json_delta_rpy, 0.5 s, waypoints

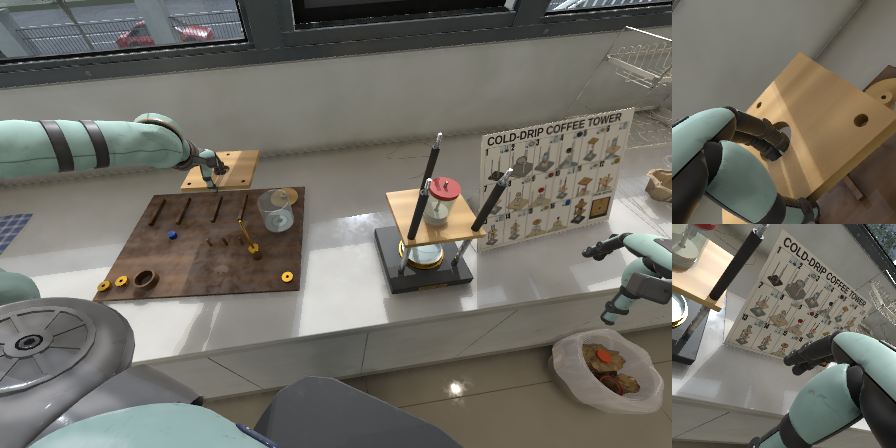R 398 -225 1054, 0 0 -100, 100 0 0, 81, tips 13 -10 103, 18 89 104, 3 90 105. L 466 512 961, -1 0 -100, -91 -42 1, 39, tips 12 -13 104, 21 -64 105, 6 -64 105. Base. Head 22 45. Camera 122 32 1383, 58 27 -77, 37 -93 -4

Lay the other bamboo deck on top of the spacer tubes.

{"right": {"position": {"x": 0.0, "y": -0.5, "z": 0.0}, "rotation": {"roll": 0.1, "pitch": 0.0, "yaw": 0.0}, "thumb": {"thumb_x": -0.1, "thumb_y": 0.1, "thumb_z": 0.0}}, "left": {"position": {"x": 13.3, "y": -145.0, "z": 78.5}, "rotation": {"roll": -0.3, "pitch": 0.1, "yaw": 1.4}, "grip": 0.30, "thumb": {"thumb_x": 2.2, "thumb_y": -26.7, "thumb_z": -6.9}, "index": {"index_x": -1.8, "index_y": 14.6, "index_z": -3.2}, "middle": {"middle_x": -0.8, "middle_y": 13.8, "middle_z": -4.2}}}
